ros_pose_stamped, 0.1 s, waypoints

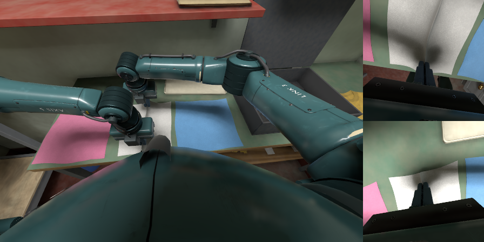R 501 83 43, 23 -2 -97, -7 -100 0, 2. L 322 97 45, 8 -1 -100, -7 -100 1, 2. Base. Head -8 55. Camera 101 -10 460, 57 -8 -82, -14 -99 0
right_pose: {position: {x: 0.5013, y: 0.0831, z: 0.0428}, orientation: {x: 0.993, y: -0.032, z: 0.114, w: 0.006}}
right_gripper: {position: 0.0020}
left_pose: {position: {x: 0.3224, y: 0.0967, z: 0.0448}, orientation: {x: 0.999, y: -0.037, z: 0.040, w: 0.004}}
left_gripper: {position: 0.0021}
base: {forward: 0.0000, left: 0.0000, turn_left: 0.000}
head: {pan: -0.141, tilt: 0.959}

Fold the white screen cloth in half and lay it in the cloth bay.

right_pose: {position: {x: 0.5011, y: 0.0832, z: 0.0566}, orientation: {x: 0.992, y: -0.032, z: 0.120, w: 0.006}}
right_gripper: {position: 0.0047}
left_pose: {position: {x: 0.3234, y: 0.0966, z: 0.0598}, orientation: {x: 0.999, y: -0.034, z: 0.036, w: 0.002}}
left_gripper: {position: 0.0051}
base: {forward: 0.0004, left: 0.0002, turn_left: 0.000}
head: {pan: -0.143, tilt: 0.957}
